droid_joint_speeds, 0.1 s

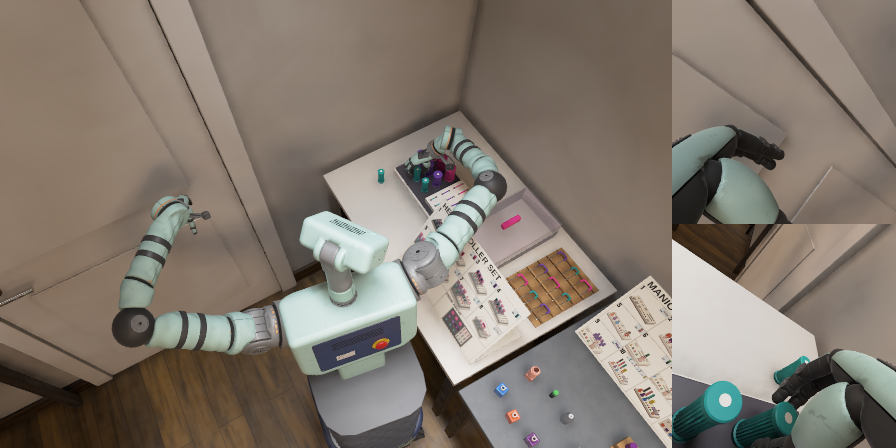R joints 72 81 -85 71 -54 66 76, 525 -421 91, 4 -1 -100, 37 93 0, 32, tips 12 17 105, 18 61 105, 4 62 105. L joints 12 128 14 115 128 -67 56, 441 330 374, 0 0 -100, -100 0 0, 81, tips 13 10 103, 18 -89 104, 3 -90 105. Torso joints 236. Base. Camera -431 72 1617, 49 -9 -87, -32 -95 -8

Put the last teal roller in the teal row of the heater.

[0.40, 0.42, -0.01, 0.47, -0.19, -0.02, 0.75, 0.60, 0.000, 0.000, 0.000, 0.000, 0.000, 0.000, 0.000, 0.000, 0.000, 0.05, -0.03, -0.03, 0.02, -0.01, -0.03, 0.01, 0.00, 0.000, 0.000, 0.000, 0.000, 0.000, 0.000, 0.000, 0.000, 0.000, 0.000, 0.000, 0.000, 0.00]
